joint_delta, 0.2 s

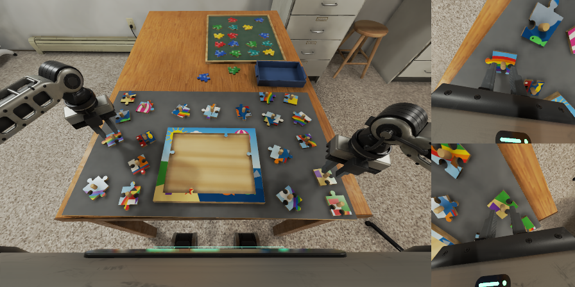R joints 1 65 -19 123 -120 90 -121, 311 -330 58, 0 0 -100, -38 -93 0, 27. L joints 42 54 -49 88 64 -89 54, 453 350 52, 0 0 -100, 49 -87 0, 27. Torso joints 375. Base. Head 0 57. Camera 110 0 514, 54 0 -84, 0 -100 0

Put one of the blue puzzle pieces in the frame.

L492495497490494513496500 B500500500
